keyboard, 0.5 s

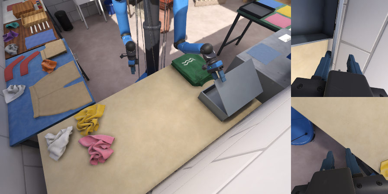R -152 844 777, -2 97 -24, -9 -24 -97, 30. L 457 710 546, 43 58 -69, 30 -82 -49, 41. Base. Camera 1792, -5 85 52, 100 6 0

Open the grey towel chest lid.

L> d29 r51 s46 i1 x1
